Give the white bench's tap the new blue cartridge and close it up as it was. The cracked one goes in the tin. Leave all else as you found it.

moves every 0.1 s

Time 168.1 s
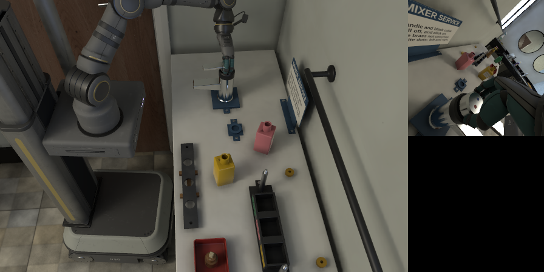C553 R518712483495600499511500401034t509514604i520562605m503560604e445648480

hold
hold
R501507500
R501502500
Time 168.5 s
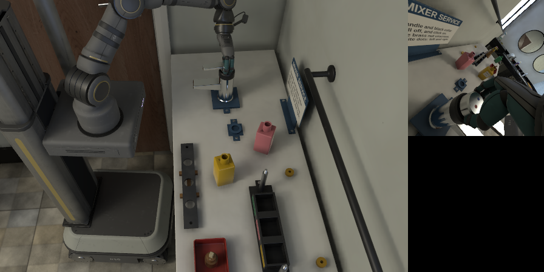C553 R518712483495600499511500401033t508515604i520562605m503559604e445648480

R501499500
R501496500
R501495500
hold
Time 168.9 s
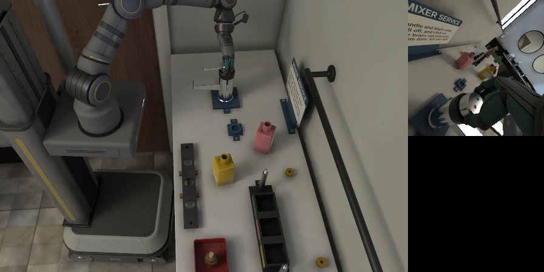C553 R518711483494600499511500401034t509515604i520562605m503560604e444647480

hold
hold
R501498500t504526494i498483496m500492498
Rt499500500i500499500m500499500
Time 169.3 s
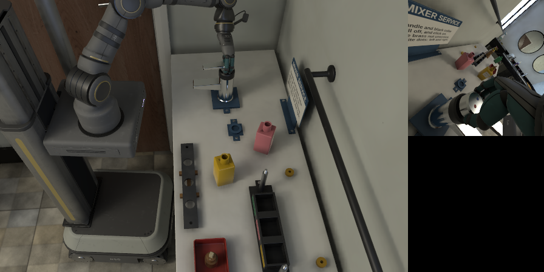C553 R518711483494600499511500401034t509515604i520563605m503560605e444647480

R501500500t500499500i500501500m500501500
R501499500t500499500i500501500m500501500
R501490500t500499500i500501500m500502500
R500478499500499499500t500498500i500502500m501502500
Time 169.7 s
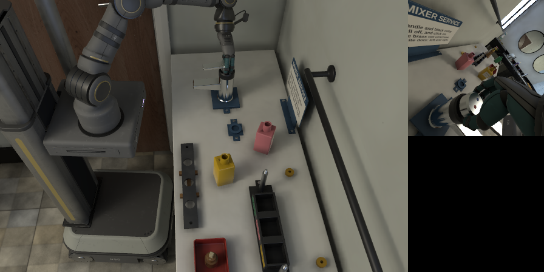C553 R518710483494600500511500401039t508512604i520565606m503563605e444647479

R495469497501496494500t502493500i499508500m501508500
R489465495503493489500t503490499i498513499m501515499
R481465492504491484500t504487500i498516500m500518500
R475466489505490482500i499511500m500512500
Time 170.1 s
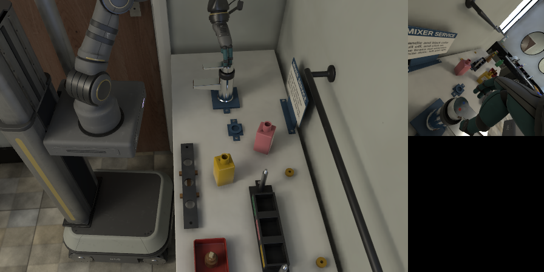C553 R516699482505600502517501402062t511503604i519578605m504577605e436638474

R471468487505489481500i499504500m500504500
R469471486505489481500t501499500i500498500
R470475486505489482500
R472479487504490483500i500499500
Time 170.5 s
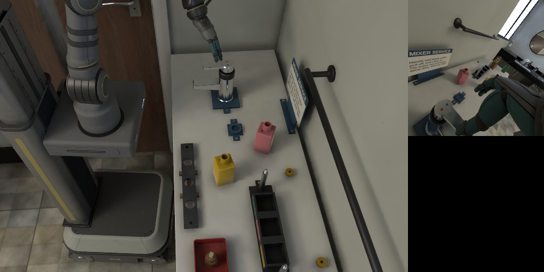C553 R506688478526596510530502405070t513498604i518581606m504581605e422626453

R478483489504492486500
R484487492503494489500e502501446
R491491495
R495496497500498497500
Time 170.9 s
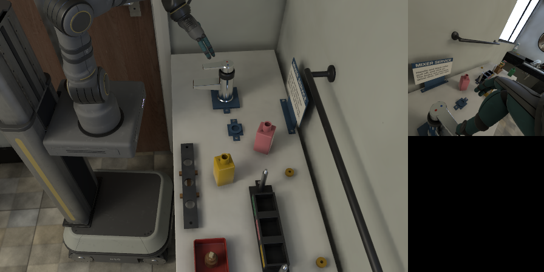C553 R500683476538591516538500407070t513498604i518580606m504581605e421625432

hold
hold
hold
R507505503499503504500t500504500i500499500m500497500
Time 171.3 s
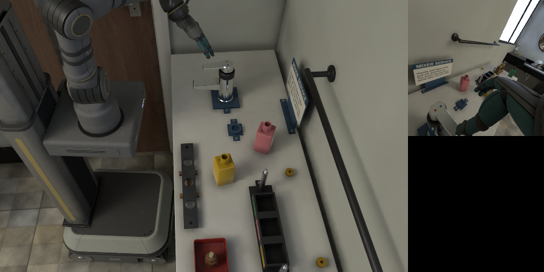C553 R500683475539591516539500408070t513498604i518580606m504581605e421625431

R514511506498506508500t500510500i500493500m500491500
R521516509497509512500t500513500i500489500m500488500
R525518511497510514500t500513500i500490500m500488500
R528519512497511515500t500512500i500490500m500488500
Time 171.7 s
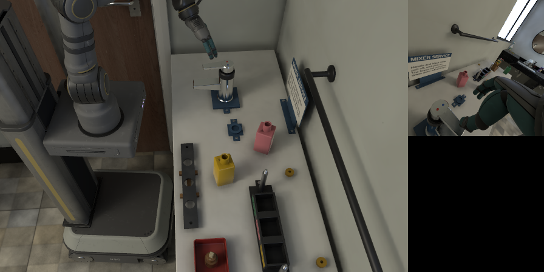C553 R505688478529595510530501405047t513510604i518571606m504570605e421625450

R529521513497511515500t500511500i500489500m500488500
R528523512497511515500t500509500i500488500m500488500
R526524511497510515500t500509500i500488500m500495500
R522523508498508513500t500502500i500493500m500495500
